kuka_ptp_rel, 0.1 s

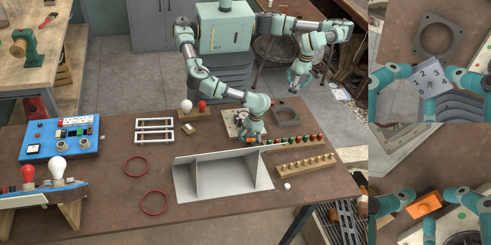R joints 86 2 -96 66 -122 99 11, 558 35 836, 0 0 -100, -92 -39 0, 42, tips 0 -29 147, 25 14 146, -25 14 146. L joints 103 61 -87 124 -119 121 -14, 388 287 999, 0 0 -100, 80 -60 0, 49, tips 0 30 146, 29 -17 147, -29 -17 147. Torso joints 320. Base. Camera 1391 -407 1903, -67 10 -73, 14 99 1

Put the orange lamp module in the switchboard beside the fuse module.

R: PTP_REL {A1 0.00, A2 0.17, A3 0.00, A4 0.22, A5 -0.01, A6 -0.01, A7 0.06}
R: GRIP(42.4)
L: GRIP(33.7)
